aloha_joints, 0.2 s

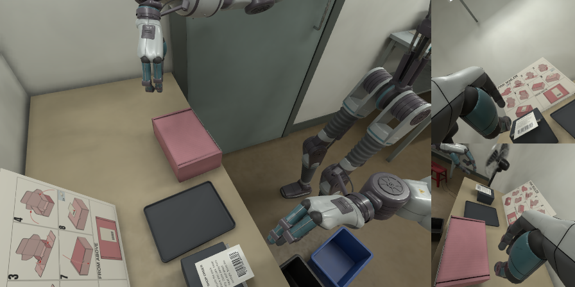R joints 73 22 -46 62 79 -76 -46, 853 -80 1032, 1 3 -100, 31 95 3, 26, tips 21 35 153, 30 81 154, 6 81 154. L joints 6 55 -17 112 -43 -35 94, 674 429 960, 76 10 -64, -64 -7 -77, 9, tips 22 -39 152, 23 -82 154, 8 -54 91. Torso joints 551. Base. Camera 892 565 1474, -24 -62 -75, -96 28 7
[0.104, 0.956, -0.302, 1.947, -0.754, -0.608, 1.643, 0.08, 0.022, -0.039, 0.152, 0.023, -0.082, 0.154, 0.008, -0.054, 0.091, 1.271, 0.382, -0.809, 1.089, 1.377, -1.325, -0.806, 0.22, 0.021, 0.035, 0.153, 0.030, 0.081, 0.154, 0.006, 0.081, 0.154, 0.551, 0.000, 0.000, 0.000]

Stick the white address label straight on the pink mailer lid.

[0.105, 0.956, -0.302, 1.947, -0.752, -0.609, 1.642, 0.05, 0.023, -0.043, 0.151, 0.024, -0.076, 0.153, 0.009, -0.054, 0.091, 1.272, 0.382, -0.809, 1.089, 1.377, -1.325, -0.807, 0.22, 0.022, 0.035, 0.153, 0.030, 0.081, 0.154, 0.006, 0.082, 0.154, 0.551, 0.000, 0.000, 0.000]
